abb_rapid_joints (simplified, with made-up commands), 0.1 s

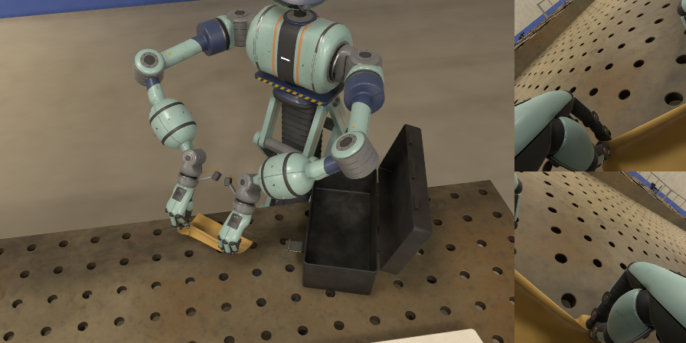R joints 91 21 -122 95 -139 53 -83, 593 -47 63, 2 1 -100, 99 10 2, 0, tips 14 39 124, 23 45 124, 6 50 126, -10 43 56. L joints 91 30 -122 103 39 -61 104, 575 125 60, 1 0 -100, -99 -10 -1, 0, tips 19 -49 120, 26 -59 126, 4 -42 120, -10 -43 56. Torso joints 466. Camera 1162 731 1212, -54 -45 -71, -61 79 -4
T_ROB_R: MoveAbsJ [91.1,20.5,-121.7,95.2,-139.0,53.4,-83.4], v10, fine, tool0;
T_ROB_R: g_MoveTo 0.0;
T_ROB_R: Set_thumb [13.9,39.2,124.4];
T_ROB_R: Set_index [23.1,44.7,123.8];
T_ROB_R: Set_middle [5.9,49.7,125.8];
T_ROB_R: Set_ring [-10.2,43.0,55.5];
T_ROB_L: MoveAbsJ [91.0,30.1,-121.9,102.9,38.8,-60.6,103.5], v10, fine, tool0;
T_ROB_L: g_MoveTo 0.0;
T_ROB_L: Set_thumb [19.4,-48.8,120.4];
T_ROB_L: Set_index [25.6,-58.5,126.3];
T_ROB_L: Set_middle [4.3,-42.0,119.7];
T_ROB_L: Set_ring [-9.9,-42.7,55.7];
Set_torso [466.2];

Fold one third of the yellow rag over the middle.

T_ROB_R: MoveAbsJ [95.1,22.5,-119.7,101.4,-136.1,57.4,-83.9], v300, fine, tool0;
T_ROB_R: g_MoveTo 0.2;
T_ROB_R: Set_thumb [18.7,70.6,108.9];
T_ROB_R: Set_index [18.4,32.9,118.0];
T_ROB_R: Set_middle [4.5,33.7,116.1];
T_ROB_R: Set_ring [-10.2,42.2,56.2];
T_ROB_L: MoveAbsJ [95.7,33.1,-121.1,108.6,41.8,-61.7,100.4], v300, fine, tool0;
T_ROB_L: Set_thumb [19.3,-67.2,110.2];
T_ROB_L: Set_index [20.5,-39.8,118.3];
T_ROB_L: Set_middle [4.9,-39.3,117.4];
T_ROB_L: Set_ring [-9.9,-42.1,56.2];
Set_torso [465.3];
